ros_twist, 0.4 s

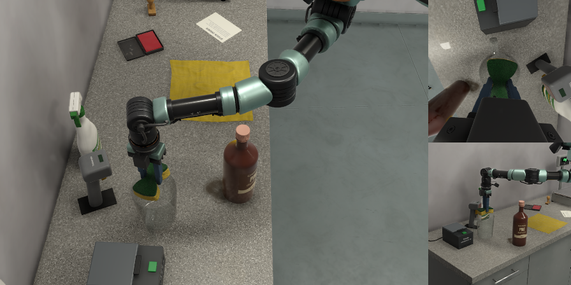R 555 -256 195, 0 0 -100, 14 -99 0, 30. Camera 1073 179 1217, -54 -27 -80, -45 89 0

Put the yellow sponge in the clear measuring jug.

twist: {linear: {x: -0.002, y: -0.001, z: -0.121}, angular: {x: 0.00, y: 0.00, z: 0.00}}
gripper: {position: 0.027}
